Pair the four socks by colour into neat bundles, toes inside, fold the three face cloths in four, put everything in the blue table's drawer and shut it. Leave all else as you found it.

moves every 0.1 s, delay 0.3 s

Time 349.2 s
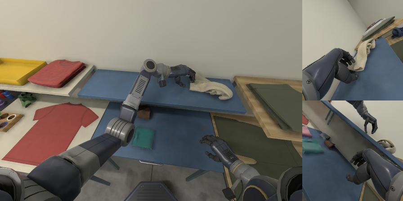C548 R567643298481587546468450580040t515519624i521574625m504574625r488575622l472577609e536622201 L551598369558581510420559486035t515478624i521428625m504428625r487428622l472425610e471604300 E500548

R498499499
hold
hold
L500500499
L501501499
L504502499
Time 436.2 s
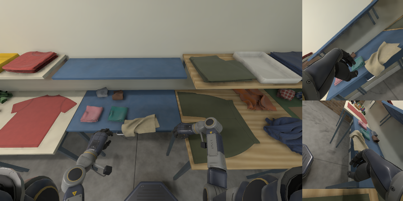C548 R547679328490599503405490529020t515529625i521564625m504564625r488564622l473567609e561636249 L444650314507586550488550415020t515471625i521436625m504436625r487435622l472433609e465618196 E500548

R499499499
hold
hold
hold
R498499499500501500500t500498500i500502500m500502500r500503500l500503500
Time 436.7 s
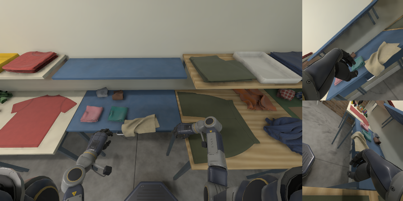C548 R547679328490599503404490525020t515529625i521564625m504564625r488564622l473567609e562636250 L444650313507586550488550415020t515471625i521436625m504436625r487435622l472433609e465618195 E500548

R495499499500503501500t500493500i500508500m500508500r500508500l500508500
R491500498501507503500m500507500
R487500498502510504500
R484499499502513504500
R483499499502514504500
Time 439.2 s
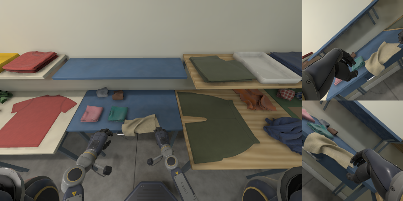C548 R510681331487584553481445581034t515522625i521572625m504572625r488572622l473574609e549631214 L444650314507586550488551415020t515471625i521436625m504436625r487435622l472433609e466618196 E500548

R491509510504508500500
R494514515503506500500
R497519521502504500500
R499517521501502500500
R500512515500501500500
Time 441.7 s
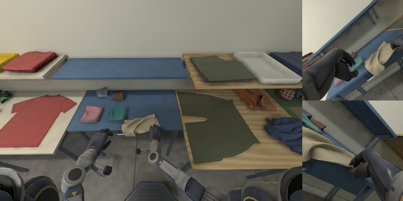C548 R504690346500577564500436577003t515538625i521557626m504556626r488555622l472557610e557637245 L445650313507586550488551415020t515471625i521436625m504436625r487435622l472433609e466618196 E500548

Rt501514496m501496498
Rt503530489i498486494m501495496
Rt505543480i498480490m501492494
Rt506544476i498476488m501488493
hold
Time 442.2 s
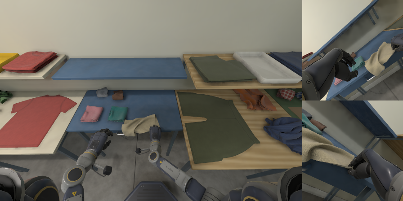C548 R504690347499577564499436577001t515536626i521553626m504550626r487548622l472550610e557637245 L445650313507586550488550415020t515471625i521436625m504436625r487435622l472433609e466618196 E500548

R501500500
hold
hold
hold
Ri498474488e504499506
hold
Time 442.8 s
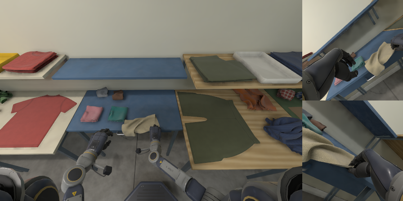C548 R504690347499577564499436577000t514539625i520555627m501551626r488547622l472550610e558637245 L445650313507586550488551415020t515471625i521436625m504436625r487435622l472433609e466618196 E500548

Rt506542477e505499507
hold
Re507499510
Re509499514
Re509498514 Lt500502500i500498500m500498500r500498500l500499500
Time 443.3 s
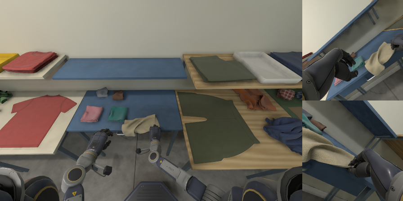C548 R504690347499577564499436577000t515539625i522554627m501551625r488547622l472549610e559637247 L445650313507586550488551415020t515471625i521436625m504436625r487435622l472433609e466618196 E500548

R501499500 L501501500500499500500t500507500i500493500m500493500r500492500l500493500
R501498500 L502503500t500507500
R503496500t506542477 L504506501501499500500r500495500
R506494501500499500500 L506508503501498500500
R508492502e502501486 L509510505501497500500
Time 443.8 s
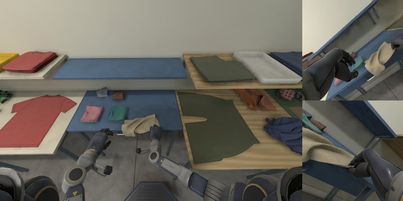C548 R504690347499577564499436577000t515540625i522555627m501551625r488547622l472549610e563636252 L445651314507586550488551414025t515473625i521433625m504433625r487433622l472431609e466618195 E500548

R509490502500499500500e502501487 L510512506502496500500
R510490503501498500500e503500488 L510513506502497500500
R510491504501498500500e505499492 L510513504502497500500
R511492505500498500500e511498499 L510512504502497500500
R511493504500498500500e517497505 L510511504502497500500
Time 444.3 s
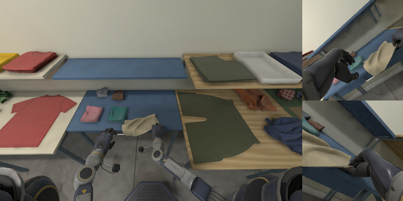C548 R507686348498577564498436577000t515540625i522555627m501551625r488547622l472549610e563636246 L449656316505585552493552415034t515478625i521429625m504429625r487428622l472426609e466618195 E500548

R512494504500498500500e519496507 L510510504503497500500
R513494505500498500500e518496506 L510510503502497500500
R512495506500497500500e515496505 L508510502502497500500e463504499
R512495506500497500500e513496504 L507509502e445505502
R512495506500498500500e513495504 L508509502502498500500e454505507
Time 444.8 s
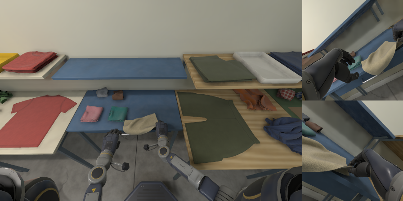C548 R513682351496577564495436576000t515540625i522555627m501551625r488547622l472549610e570635246 L454663319502583556498556417034t515478625i521429625m504429625r487428622l472426609e461618194 E500548

R512495506499498500500 L508509503502497500500e472505509
R514495507499497500500 L509509503502497500500
R516495508500497500500 L510509502502498501500
R516495509500497500500 L510508501502498501500
R516495509499496500500 L509508501502498500500
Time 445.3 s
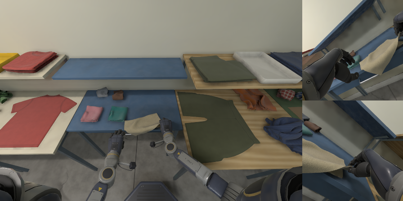C548 R520680355492577563491436577000t515540625i522555627m501551625r488547622l472549610e578633248 L459668321499581558502558419034t515478625i521429625m504429625r487428622l472426609e441621197 E500548

R516496509499496500500t505542477 L509508501502498500500
R517497510499496500500 L509507501503498500500
R517497510499496500500 L509506500502498500500
R516497509500497500500 L508505500502498500500
R513498507500497500500 L506504500
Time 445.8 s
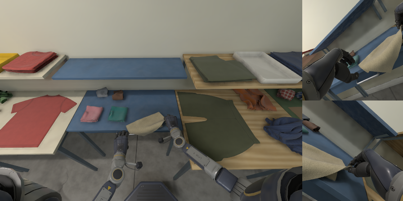C548 R528678360489578562486437577000t515540625i522555627m501551625r488547622l472549610e586629251 L463673323496579561505561421034t515478625i521429625m504429625r487428622l472426609e437624202 E500548

R508499505 L504503499501499500500
R504499502500499500500
L500501499
hold
hold
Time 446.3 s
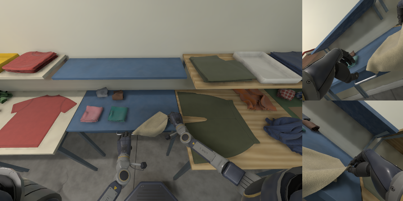C548 R535677365485579560482438576000t515540625i522555627m501551625r488547622l472549610e592625256 L467675323494577564508564424034t515478625i521429625m504429625r487428622l472426609e436626205 E500548

R500500500
hold
hold
hold
hold
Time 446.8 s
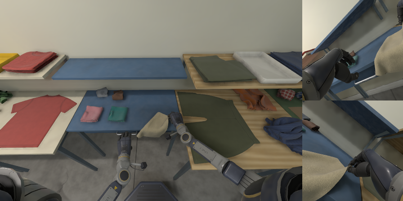C548 R536677365485579560481438576000t515540625i522555627m501551625r488547622l472549610e592625256 L467676323494577564508564424034t515478625i521429625m504429625r487428622l472426609e437626206 E500548

hold
hold
hold
hold
hold
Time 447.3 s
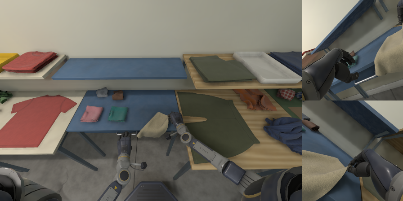C548 R536677365485578560481438576000t515540625i522555627m501551625r488547622l472549610e592625256 L467676323494577564508564424034t515478625i521429625m504429625r487428622l472426609e437626205 E500548

hold
hold
hold
R498496499 L499498499500501500500t500505500i500495500m500494500r500495500l500495500
R496492499499501500500 L498496499499501499500
R493485500499502500500 L497494499498501497500
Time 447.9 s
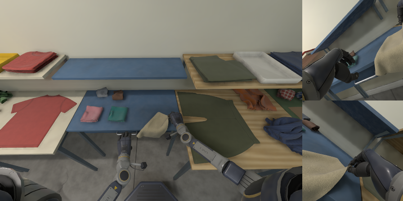C548 R536677365485578560481438576000t515540625i522555627m501551625r488547622l472549610e592625256 L467676323494577564507564424034t515478625i521429625m504429625r487428622l472426609e437626205 E500548

R490478502500503499500 L495492500497502495500i500498500
R488474502500504499500 L494491500496503495500
R487471502499505499500 L494490500496503494500
R487470502499505500500 L494489500496502493500
R487470502499504500500 L494488499496502493500e511497492
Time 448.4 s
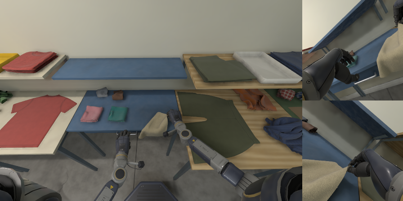C548 R533671366487579560483439577000t515540625i522555627m501551625r488547622l472549610e590626255 L466673323499579561508561421044t515483625i521424625m504423625r487423622l472421609e437625203 E500548

R488470502499505500500 L494488499497502494500e499498496
R489470502499505499500 L495489500497502494500e487498501
R488469502499505499500 L495490500497502493500e475498504
R489469502500505500500 L495489500497501493500e467497507
R490469502500505500500 L496490499496501493500e467497509
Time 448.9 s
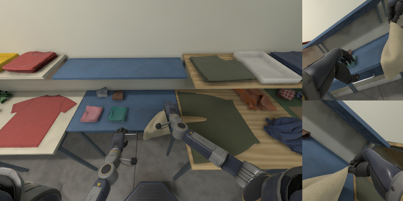C548 R526653367493581559491441580000t515540625i522555627m501551625r488547622l472549610e592623264 L463667323512583555512553416045t515483625i521423625m504423625r487423622l472421609e440623199 E500548

R491469503500505500500 L497490500496501493500e471496509
R491469502500506500500 L497490501497500493500e475496509
R491469502500506500500 L497490501497500493500e477495509
R491469502500505500500 L496491501497500493500
R492468502500505500500e488488526 L497491502497500493500
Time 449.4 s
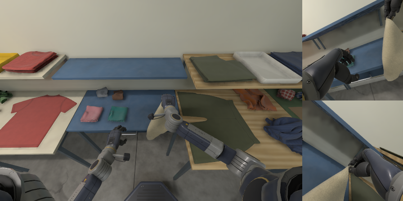C548 R521637369499581558499442581000t515540625i522555627m501551625r488547622l472549610e589621274 L461662323525584548516546412045t515483625i521423625m504423625r487423622l472421609e425621203 E500548

R492468503500506500500e487487527 L497491502497499493500
R492468503500506500500e485487526 L498491503497499492500
R493468502500506500500e484486524 L498491503498499492500
R494468502500506500500e483484523 L498491503498498493500
R494468503500506500500e482483523 L498491504498498493500
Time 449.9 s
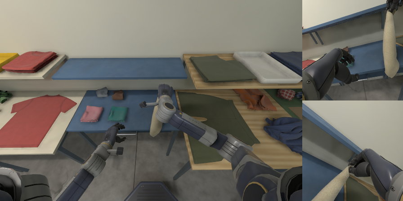C548 R516619371506582557508442581000t515541625i522555627m501551625r488547622l472549610e582615287 L460657325537582543523537410045t515483625i521423625m504423625r487423622l472421609e413619208 E500548

R494469503500506500500e482482522 L498492504498498493500
R495472502500506500500e483483519 L499493504498498493500
R496475501500505500500e485485515 L500493503499499494500
R498482501500504500500e490489510 L500495501499499496500
R499489500 L500497500
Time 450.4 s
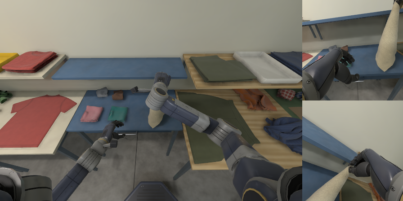C548 R513604372512582556516443580000t515541625i522555627m501551625r488547622l472549610e573606300 L459652327546579541530530409045t515483625i521423625m504423625r487423622l472421609e407617212 E500548

L500499500500499499500
R501498499
L501499499
hold
hold
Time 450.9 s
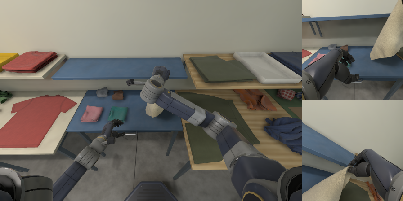C548 R512596373515582555521443579000t515541625i522555627m501551625r488547622l472549610e568601304 L459651328551576541533526409045t515483625i521423625m504423625r487423622l472421609e406616214 E500548

hold
hold
hold
hold
hold
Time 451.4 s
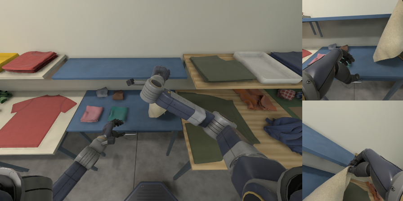C548 R512596373515582555521443579000t515541625i522555627m501551625r488547622l472549610e568601304 L459650328551576541533526409045t515483625i521423625m504423625r487423622l472421609e406616213 E500548

hold
hold
hold
hold
hold
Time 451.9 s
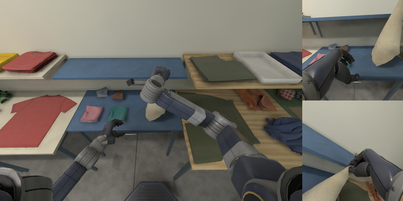C548 R512596373515582555521443579000t515541625i522555627m501551625r488547622l472549610e568601304 L459650328551576541533526409045t515483625i521423625m504423625r487423622l472421609e406616213 E500548

hold
hold
hold
hold
hold
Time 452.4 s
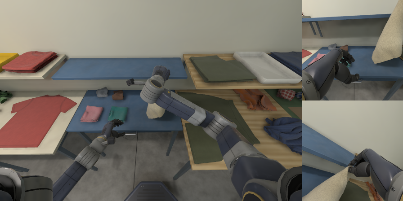C548 R512596373515582555521443579000t515541625i522555627m501551625r488547622l472549610e568601304 L459650328551576541533526409045t515483625i521423625m504423625r487423622l472421609e406616213 E500548

hold
hold
hold
hold
hold
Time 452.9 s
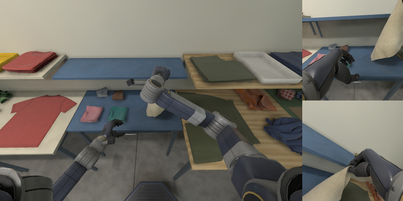C548 R512596373515582555521443579000t515541625i522555627m501551625r488547622l472549610e568601304 L459650328551576541533526409045t515483625i521423625m504423625r487423622l472421609e406616213 E500548

hold
hold
hold
hold
hold
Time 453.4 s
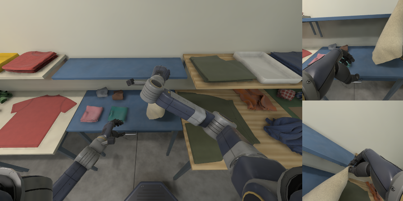C548 R512596373515582555521443579000t515541625i522555627m501551625r488547622l472549610e568601304 L459650328551576541533526409045t515483625i521423625m504423625r487423622l472421609e406616213 E500548

hold
hold
hold
hold
hold
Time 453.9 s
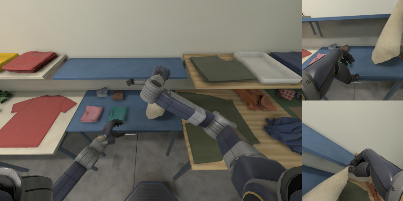C548 R512596373515582555521443579000t515541625i522555627m501551625r488547622l472549610e568601304 L459650328551576541533526409045t515483625i521423625m504423625r487423622l472421609e406616213 E500548

hold
hold
hold
hold
hold
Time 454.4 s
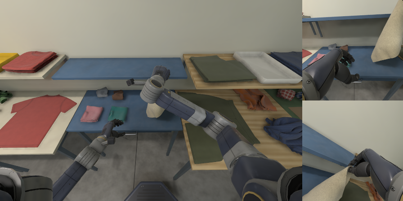C548 R512596373515582555521443579000t515541625i522555627m501551625r488547622l472549610e568601304 L459650328551576541533526409045t515483625i521423625m504423625r487423622l472421609e406616213 E500548

hold
hold
hold
hold
hold
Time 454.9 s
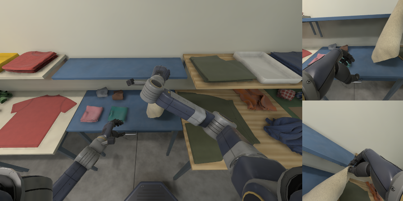C548 R512596373515582555521443579000t515541625i522555627m501551625r488547622l472549610e568601304 L459650328551576541533526409045t515483625i521423625m504423625r487423622l472421609e406616213 E500548

hold
hold
hold
hold
hold
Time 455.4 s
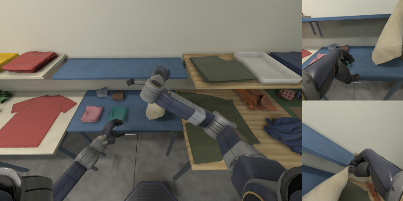C548 R512596373515582555521443579000t515541625i522555627m501551625r488547622l472549610e568601304 L459650328551576541533526409045t515483625i521423625m504423625r487423622l472421609e406616213 E500548

hold
hold
hold
hold
hold
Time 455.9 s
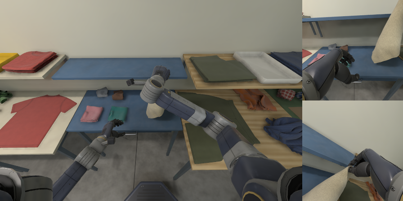C548 R512596373515582555521443579000t515541625i522555627m501551625r488547622l472549610e568601304 L459650328551576541533526409045t515483625i521423625m504423625r487423622l472421609e406616213 E500548

hold
hold
hold
hold
hold
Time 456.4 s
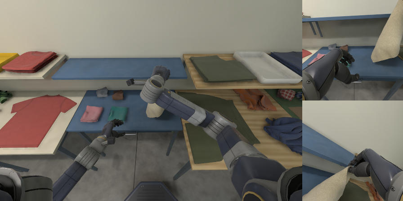C548 R512596373515582555521443579000t515541625i522555627m501551625r488547622l472549610e568601304 L459650328551576541533526409045t515483625i521423625m504423625r487423622l472421609e406616213 E500548

hold
hold
hold
hold
hold
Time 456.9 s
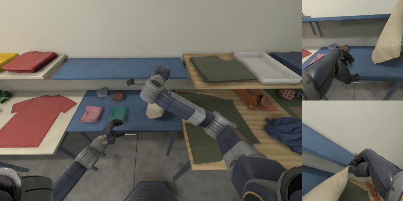C548 R512596373515582555521443579000t515541625i522555627m501551626r488547622l472549610e568601304 L459650328551576541533526409045t515483625i521423625m504423625r487423622l472421609e406616213 E500548

hold
hold
hold
hold
hold
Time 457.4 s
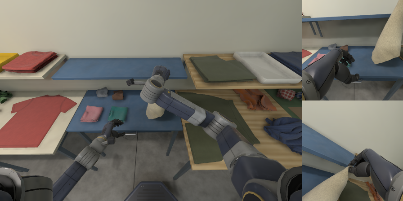C548 R512596373515582555521443579000t515541625i522555627m501551626r488547622l472549610e568601304 L459650328551576541533526409045t515483625i521423625m504423625r487423622l472421609e406616213 E500548

hold
hold
hold
hold
hold
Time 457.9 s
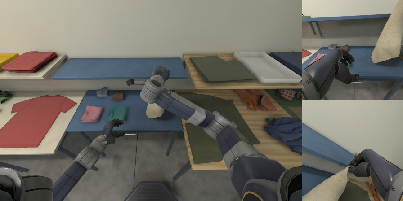C548 R512596373515582555521443579000t515541625i522555627m501551626r488547622l472549610e568601304 L459650328551576541533526409045t515483625i521423625m504423625r487423622l472421609e406616213 E500548

hold
hold
hold
hold
hold
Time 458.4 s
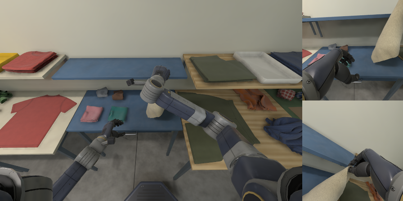C548 R512596373515582555521443579000t515541625i522555627m501551626r488547622l472549610e568601304 L459650328551576541533526409045t515483625i521423625m504423625r487423622l472421609e406616213 E500548

hold
hold
hold
hold
hold
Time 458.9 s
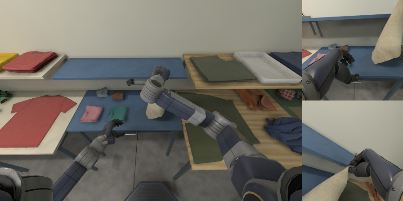C548 R512596373515582555521443579000t515541625i522555627m501551626r488547622l472549610e568601304 L459650328551576541533526409045t515483625i521423625m504423625r487423622l472421609e406616213 E500548

hold
hold
hold
hold
hold
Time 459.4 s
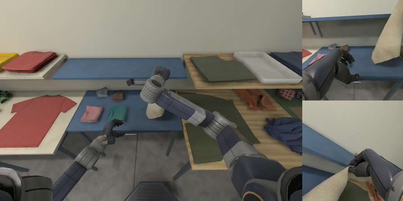C548 R512596373515582555521443579000t515541625i522555627m501551626r488547622l472549610e568601304 L459650328551576541533526409045t515483625i521423625m504423625r487423622l472421609e406616213 E500548

hold
hold
hold
hold
Le504502499
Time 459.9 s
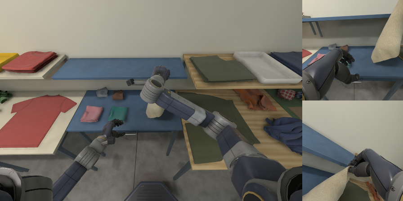C548 R512596373515582555521443579000t515541625i522555627m501551626r488547622l472549610e568601304 L459650328551576541533526409045t515483625i521423625m504423625r487423622l472421609e406616213 E500548

Le511506495
Le516508493
Le518508493
Le518508494
Le518508494
Le519508495
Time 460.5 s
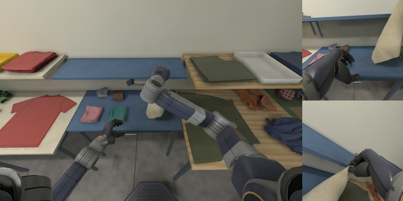C548 R512596373515582555521443579000t515541625i522555627m501551626r488547622l472549610e568601304 L459650328551576541534526410045t515483625i521423625m504423625r487423622l472421609e410618211 E500548

Le520507495
Le520507496
Le520507497
L501500498e521507497
Le522506498
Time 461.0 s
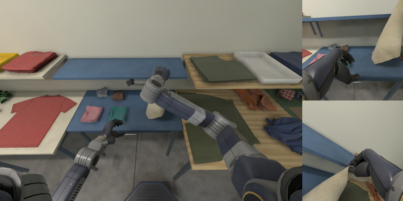C548 R512596373515582555521443579000t515541625i522555627m501551626r488547622l472549610e568601304 L459650328551576541534526410045t515483625i521423625m504423625r487423622l472421609e421622208 E500548

Le522505499
Le523505500
Le523505500
Le522504501
R501498498 L501500500500501500500
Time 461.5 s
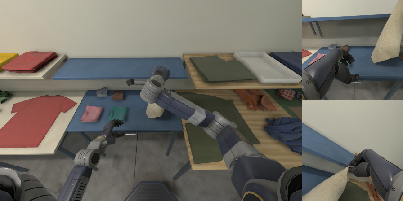C548 R512595373515582555521443579000t515541625i522555627m501551626r488547622l472549610e568601304 L459650328551576541533527410045t515483625i521423625m504423625r487423622l472421609e432625206 E500548

R502497498500499500500 L501500501500502499500e504503504
R502495497500498500500 L501501502500504497500
R502492496500496500500 L501501503500505495500
R503489495500495501500 L503502505499507493500
R505488495500494501500 L503502507499508492500
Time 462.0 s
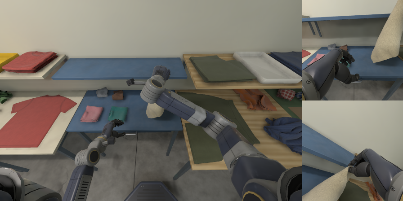C548 R512595373515582555520443579000t515541625i522555627m501551626r488547622l472549610e568601304 L459651328551576540533526409045t515483625i521423625m504423625r487423622l472421609e440627206 E500548

R504488494500494500500 L504502508500508492500
R504489494500494500500 L505502508499508492500
R503489494500494500500 L506502508499508491500
R504489494500494500500 L506502508499508491500
R503489494501494500500 L506503509498508492500
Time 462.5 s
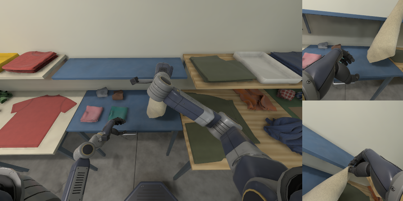C548 R513590371509582556513443581000t515541625i522555627m501551626r488547622l472549610e572601303 L461652332566568532523522405045t515483625i521423625m504423625r487423622l472421609e439631213 E500548

R502490495501494500500e511497498 L507503509498508492500
R502491495500494500500 L508503509498508491500
R502492495500494501500 L507503509498508491500
R501492494500494501500 L507503510497507492500
R501492494500494500500 L509503510497507492500
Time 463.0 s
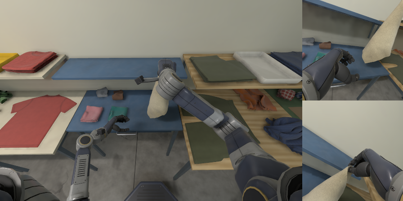C548 R514584369502582558503442582000t515541625i522555627m501551626r488547622l472549610e577600302 L465653337580557518511516402045t515483625i521423625m504423625r487423622l472421609e445635227 E500548

R500492494500493500500 L510504510497507492500
R501493495500494500500 L510504511497507491500
R501493495500494500500 L511503511497507491500
R501493495500494500500 L512503512496507492500
R501493495500494500500 L513504512496507492500
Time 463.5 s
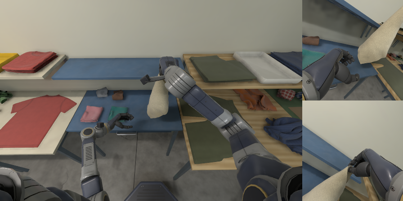C548 R515580366495582557493443582000t515541625i522555627m501551625r488547622l472549610e581600301 L470655342590543503499510401045t515483625i521423625m504423625r487423622l472421609e453637244 E500548

R500493494500494500500 L513504512496507492500
R500494495500494500500 L512503511496507493500
R500496496500495500500 L511503510496506493500
R500497496500496500500 L509503507497504495500
R501498497500497500500 L506501504498502497500
